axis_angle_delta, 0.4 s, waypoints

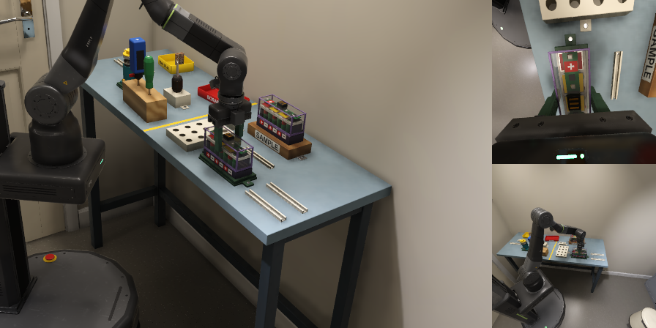R 560 -62 78, 0 0 -100, 78 63 0, 54. Base. Camera 628 -1509 849, -1 87 -50, 100 5 7

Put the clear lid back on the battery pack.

position: 0.0 0.0 -0.8; rotation: 0.02 -0.49 -0.87 0.3; gripper: 4.6
base: 0.0 0.0 0.0
